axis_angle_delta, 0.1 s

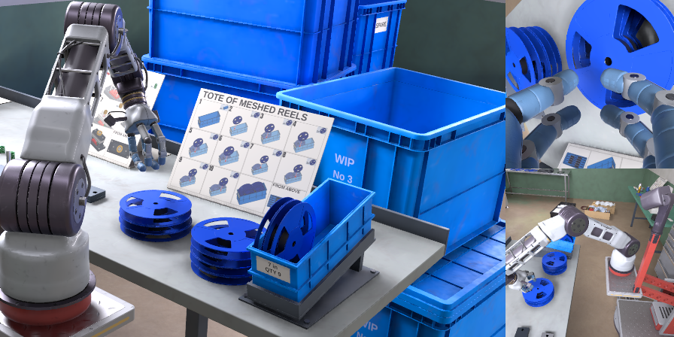R 819 246 155, -21 -59 -78, 25 74 -62, 18, tips 18 -17 146, 18 17 147, -18 17 147, -18 -17 146. Base. Camera -471 -952 802, 77 53 -35, 59 -80 8

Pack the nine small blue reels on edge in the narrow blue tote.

position: 0.7 3.3 -2.1; rotation: -0.91 0.25 -0.32 6.2; gripper: 1.8; thumb: 0.0 0.0 0.0; index: 0.0 0.0 0.0; middle: 0.0 0.0 -0.1; ring: 0.0 0.0 -0.1
base: 0.0 0.0 0.0
